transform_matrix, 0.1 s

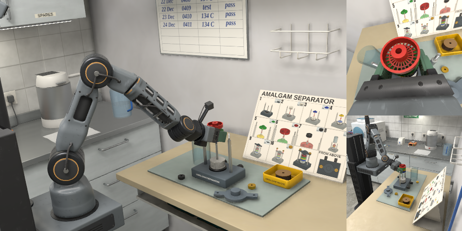R 562 -193 181, 91 2 -41, 2 -100 0, 59. Base. Camera -457 -1121 690, 63 72 -29, 73 -68 -9
matrix: 0.405 0.020 0.914 0.562 0.011 -1.000 0.017 -0.193 0.914 0.003 -0.406 0.181; gripper: 0.059
base: 0.000 0.000 0.000

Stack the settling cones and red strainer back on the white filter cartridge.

matrix: 0.406 0.019 0.913 0.562 0.010 -1.000 0.017 -0.193 0.914 0.003 -0.407 0.177; gripper: 0.049
